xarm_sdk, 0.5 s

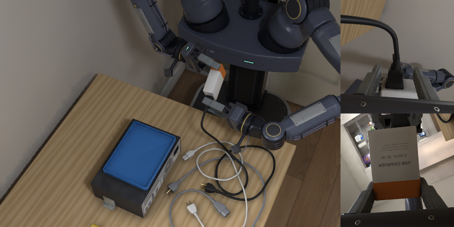R 362 5 203, 29 96 2, -35 12 -93, 68. L 466 12 156, -21 -98 -4, 34 -11 94, 53. Camera 1362 299 1391, -54 -25 -81, -38 92 -3
right.set_servo_cartesian([362.3, 5.1, 203.4, -88.9, 21.6, -16.4])
right.set_gripper_position(523)
left.set_servo_cartesian([465.9, 12.2, 156.0, 92.5, 20.6, -11.2])
left.set_gripper_position(408)

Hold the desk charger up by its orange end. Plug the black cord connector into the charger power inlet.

right.set_servo_cartesian([368.5, 2.6, 202.5, -90.3, 19.3, -16.1])
right.set_gripper_position(446)
left.set_servo_cartesian([483.6, 65.3, 154.2, 92.5, 20.6, -11.1])
